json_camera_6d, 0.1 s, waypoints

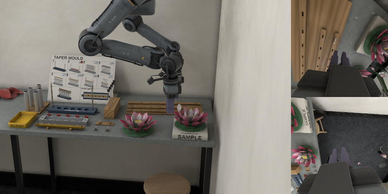R 108 56 1703, -1 94 35, 12 35 -93, 15. L 176 -4 2231, 2 99 13, 10 13 -99, 14. Base. Camera 898, 1 -93 -36
{"right": {"position": [0.108, 0.056, 1.703], "rotation": [0.993, -0.034, 0.114, 0.119, 0.353, -0.928], "gripper": 0.015}, "left": {"position": [0.176, -0.004, 2.231], "rotation": [0.994, -0.030, 0.101, 0.104, 0.131, -0.986], "gripper": 0.014}, "base": [0.000, 0.000, 0.000]}

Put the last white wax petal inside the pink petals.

{"right": {"position": [0.107, 0.056, 1.704], "rotation": [0.993, -0.035, 0.112, 0.117, 0.352, -0.929], "gripper": 0.015}, "left": {"position": [0.189, -0.003, 2.243], "rotation": [0.999, 0.002, 0.040, 0.039, 0.125, -0.991], "gripper": 0.014}, "base": [0.001, 0.000, 0.000]}
